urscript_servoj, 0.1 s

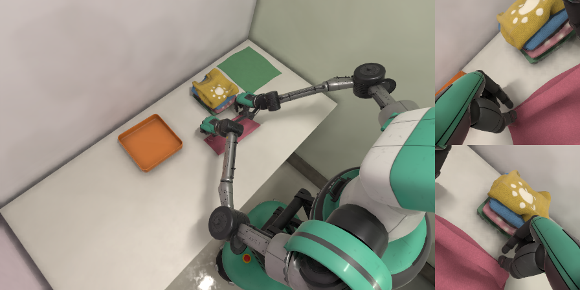R joints 76 50 -101 96 29 -47 77, 566 -198 41, 9 -1 -100, 100 0 9, 0, tips 15 37 124, 16 57 126, 7 44 75, -10 40 66, -21 39 59. L joints 49 10 -60 76 14 -69 50, 568 -27 41, 0 0 -100, -99 11 0, 0, tips 15 -37 124, 16 -56 126, 6 -44 74, -10 -40 66, -21 -39 60. Torso joints 278. Base. Camera 231 420 992, 26 -39 -88, -71 -69 10
servoj([1.3275, 0.8641, -1.7561, 1.6706, 0.5011, -0.8253, 1.3374]) # right
rq_move(255) # right
set_thumb([0.015, 0.037, 0.124]) # right
set_index([0.016, 0.057, 0.126]) # right
set_middle([0.007, 0.044, 0.075]) # right
set_ring([-0.010, 0.040, 0.066]) # right
set_little([-0.021, 0.039, 0.059]) # right
servoj([0.8539, 0.1739, -1.0464, 1.3328, 0.2432, -1.1969, 0.8768]) # left
rq_move(255) # left
set_thumb([0.015, -0.037, 0.124]) # left
set_index([0.016, -0.056, 0.126]) # left
set_middle([0.006, -0.044, 0.074]) # left
set_ring([-0.010, -0.040, 0.066]) # left
set_little([-0.021, -0.039, 0.060]) # left
set_torso([0.278])
set_base([0.000, 0.000, 0.0000])

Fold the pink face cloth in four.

servoj([1.3546, 0.8892, -1.7515, 1.7059, 0.5626, -0.8493, 1.2946]) # right
set_ring([-0.010, 0.040, 0.067]) # right
servoj([0.8538, 0.1902, -1.0368, 1.3793, 0.2510, -1.2312, 0.8734]) # left
set_index([0.016, -0.057, 0.125]) # left
set_middle([0.006, -0.043, 0.074]) # left
set_ring([-0.010, -0.041, 0.065]) # left
set_little([-0.021, -0.039, 0.059]) # left
